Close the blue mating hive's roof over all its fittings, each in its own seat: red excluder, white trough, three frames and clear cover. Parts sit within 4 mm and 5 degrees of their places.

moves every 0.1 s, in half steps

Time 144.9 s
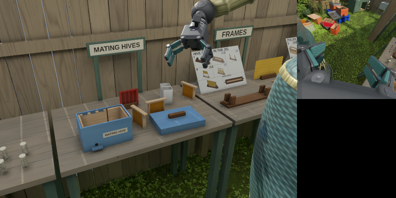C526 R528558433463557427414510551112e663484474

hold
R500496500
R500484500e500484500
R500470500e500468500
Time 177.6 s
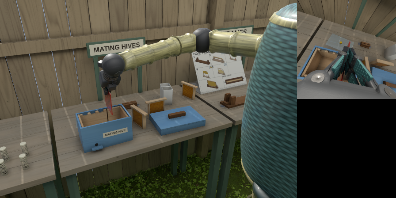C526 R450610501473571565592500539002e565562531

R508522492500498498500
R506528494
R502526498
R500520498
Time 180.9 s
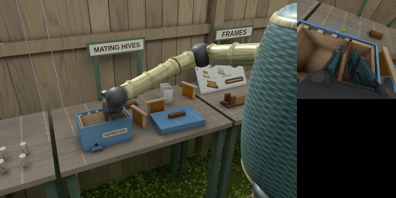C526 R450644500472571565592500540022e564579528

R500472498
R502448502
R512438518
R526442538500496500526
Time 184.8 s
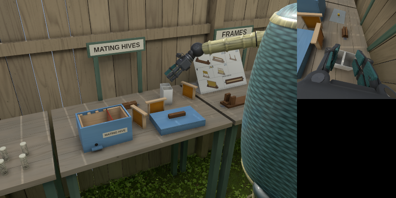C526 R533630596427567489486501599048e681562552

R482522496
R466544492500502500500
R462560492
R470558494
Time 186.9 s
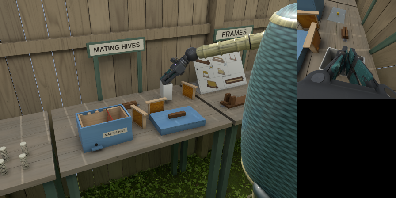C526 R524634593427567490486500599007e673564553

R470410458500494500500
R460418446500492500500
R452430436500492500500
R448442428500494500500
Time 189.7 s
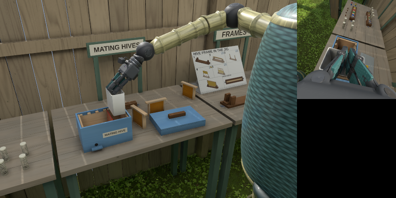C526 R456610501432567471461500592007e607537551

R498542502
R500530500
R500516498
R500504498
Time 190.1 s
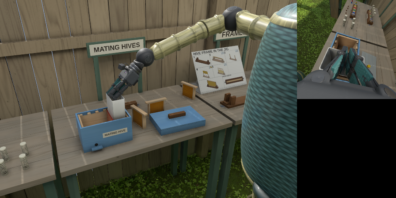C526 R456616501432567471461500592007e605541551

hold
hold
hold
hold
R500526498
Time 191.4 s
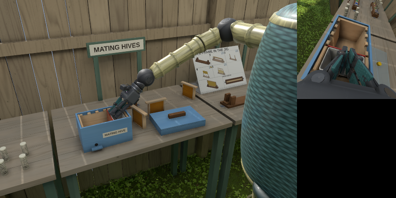C526 R456641501431566471461500592007e601554551

hold
R500502500500500500515
hold
hold
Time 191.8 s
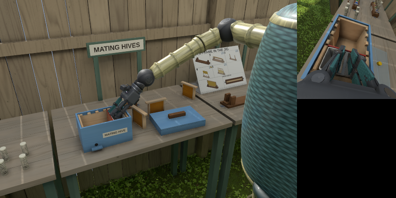C526 R456642501431566471461500592022e601554551

R500498498
R500494498
R500474500
R502452502
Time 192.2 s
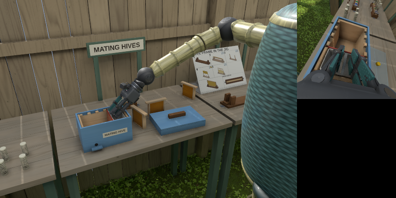C526 R456638502431566471461500592022e602553551

R520442516
R540450534500498498526
R560466554
R572484564
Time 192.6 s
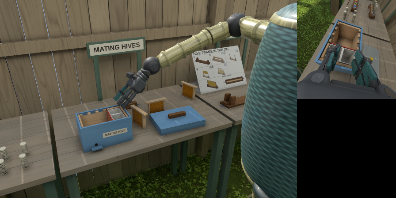C526 R466629510432567471460500592048e613549554

R576496569
R576500567
R576502567
R576504569
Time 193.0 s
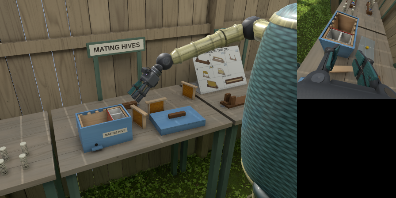C526 R483629525432567470460500592048e634554557

R576504569500498498500
R576506567
R576508567
R574508567
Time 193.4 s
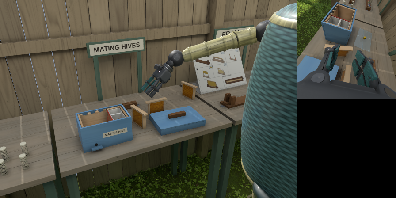C526 R500630541432567470460500592048e653559557

R574508565
R570508564
R556508550
R538504534
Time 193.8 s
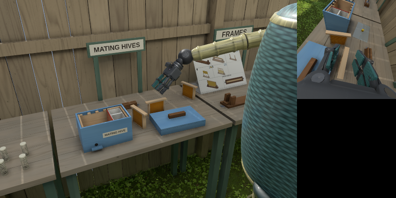C526 R514632553432567470460500592048e668562555

R518502516
R504502504
hold
hold
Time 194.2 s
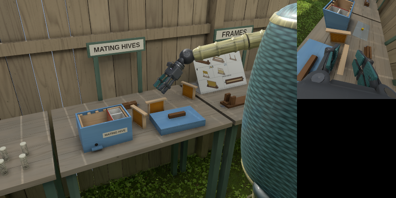C526 R516632555432567470460500592048e670562554

R484520492502500500500
R470542486
R464556484
R470554488
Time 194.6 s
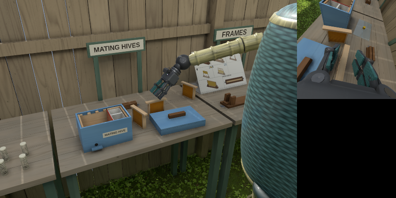C526 R510641552433568470459500591048e664565555

R484544490
R494528496
R500514500
hold
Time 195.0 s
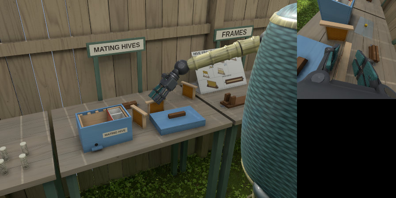C526 R509647552432568470460500592048e661569555

hold
hold
R500498498500500500467
hold
hold
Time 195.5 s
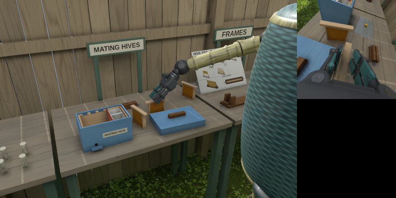C526 R508647552432568470460500592021e661569555

hold
R498496498
R498476498500502500500
R496452498500506500500
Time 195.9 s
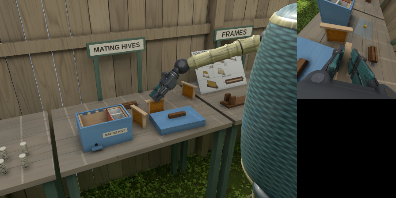C526 R508644552432567471461500592021e661568555

R492430494502518498500
R484420486502528498500
R478428482500530500500
R474442480500528500500e480426502
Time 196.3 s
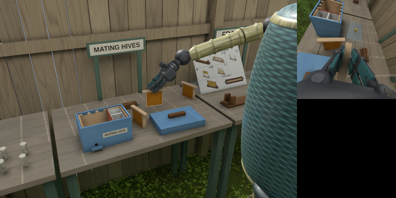C526 R505628549428568485479499598021e661552556

R474452478500528498500e474438500
R472456476500528498500e474462502
R468458474500528500500
R462458470500530502500
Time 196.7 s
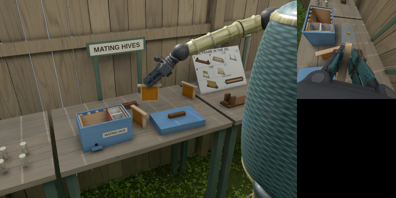C526 R498619543427568500500499600021e655543557

R454462462500534500500
R446458460500538500500
R444464456500540502500
R442468452502540502500
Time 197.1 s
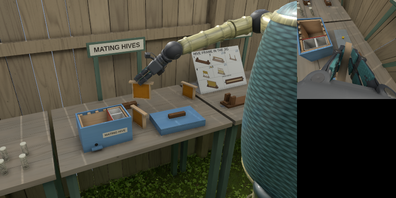C526 R487611534429568520527500596021e642545557

R442472450502540502500e402516497
R442476450500540500500
R440482450500538500500
R440486448500538500500
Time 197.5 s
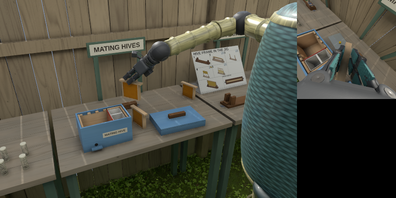C526 R474606524438568539553500585021e619547555

R440492446500538500500
R440494446502538500500
R440496448502538500500
R440498448500538500500e376514447
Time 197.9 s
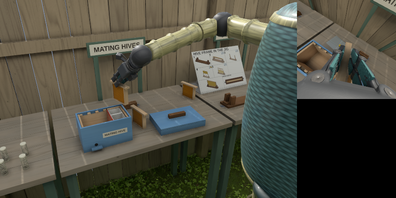C526 R461604513451567556575500566021e592547547

R440502448500538498500e380516441
R440508446500538498500
R438512442500536500500
R444516448500528500500
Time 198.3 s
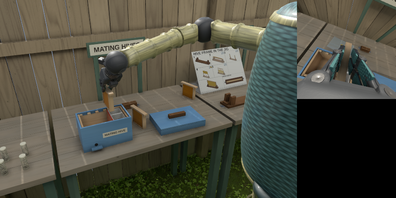C526 R447606501468568567590499543021e566550533

R458520460500516500500
R476518478
R492510492
R500502500500500500500
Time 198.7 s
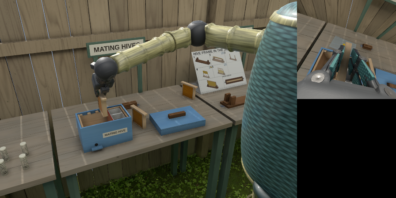C526 R443609497472567568592499539021e557553525

hold
hold
R500514498
R502526496500498500500
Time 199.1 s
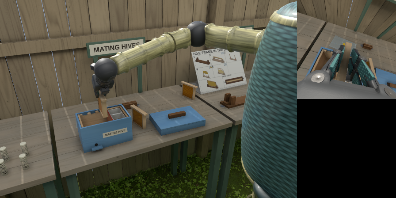C526 R443611496472568568592499539021e557553525

R502532498
R502530500
R502538500
R500550498
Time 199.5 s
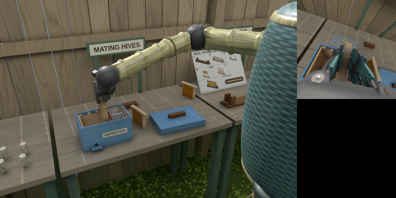C526 R443619496471567568592499540021e557557525

R500560498
R500564500
R500562500
R500556498
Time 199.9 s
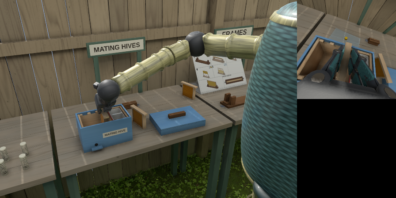C526 R443633497471567568592499540021e556565524

R502542498
R502530498
R500520498
R500512500
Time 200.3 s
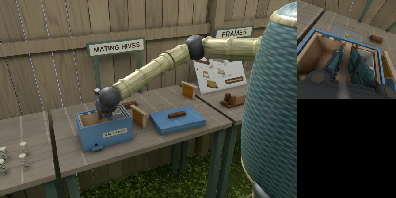C526 R443639496471567568592499540021e556569523

R500506500
hold
hold
R500502500500500500510
R500502500500500500505
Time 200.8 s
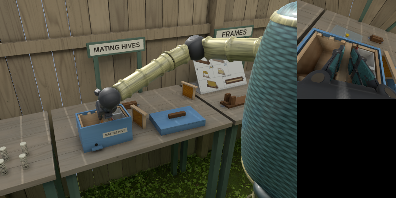C526 R443640496471567568592499540026e556569523

hold
hold
hold
hold
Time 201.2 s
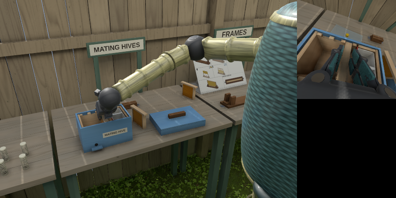C526 R443640496471567568592499540026e556569523

R500486500
R500466500
R514452506500498500500
R538454516500496500500
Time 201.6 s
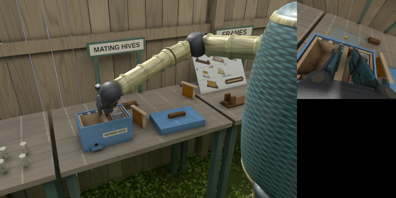C526 R445632497470567568591499541026e557566525

R562466526500492500522
R578480535500488500500
R586488539500488500500
R588494539500488500500e596490561
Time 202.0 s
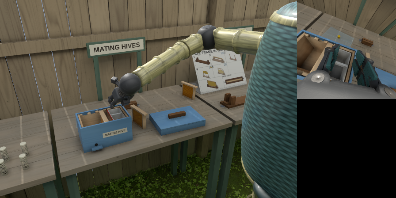C526 R462628505464567565588500548048e573560537

R586496541500488500500
R586500541500488500500
R584504543500488500500
R580510541500488498500
